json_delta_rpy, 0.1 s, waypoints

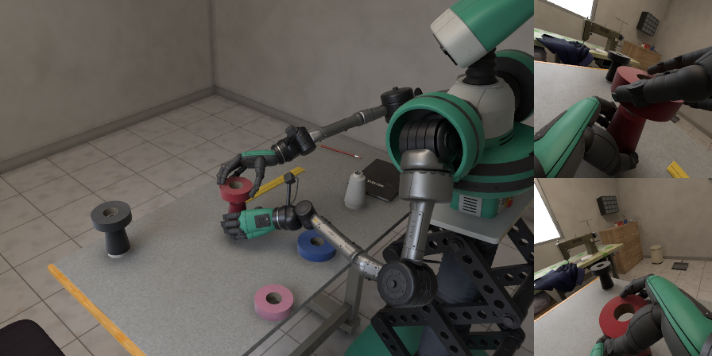R 488 360 899, -16 79 -59, 93 32 17, 77, tips 15 2 125, 21 87 126, 4 101 125, -12 98 122, -27 92 108. L 497 357 793, 84 -17 -52, -28 -95 -13, 49, tips 16 -14 124, 21 -77 125, 4 -80 125, -12 -80 122, -27 -76 109. Camera -307 1108 1615, 57 -62 -53, -73 -68 1

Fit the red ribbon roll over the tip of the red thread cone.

{"right": {"position": {"x": -2.8, "y": -0.4, "z": -2.4}, "rotation": {"roll": 1.2, "pitch": -0.2, "yaw": 0.3}, "grip": 0.65, "thumb": {"thumb_x": -1.0, "thumb_y": 11.0, "thumb_z": -0.1}, "index": {"index_x": 0.0, "index_y": -0.3, "index_z": 0.0}, "middle": {"middle_x": 0.1, "middle_y": -6.8, "middle_z": 0.3}, "ring": {"ring_x": 1.0, "ring_y": -4.0, "ring_z": 1.0}, "little": {"little_x": 0.0, "little_y": 0.0, "little_z": 0.2}}, "left": {"position": {"x": -0.7, "y": -0.3, "z": 0.1}, "rotation": {"roll": -0.3, "pitch": 0.1, "yaw": 0.1}, "grip": 0.36, "thumb": {"thumb_x": -0.3, "thumb_y": -20.2, "thumb_z": -3.0}, "index": {"index_x": -0.4, "index_y": 8.2, "index_z": -1.3}, "middle": {"middle_x": -0.4, "middle_y": 7.7, "middle_z": -1.2}, "ring": {"ring_x": -0.2, "ring_y": 2.9, "ring_z": -0.5}, "little": {"little_x": 0.0, "little_y": 0.2, "little_z": 0.0}}}
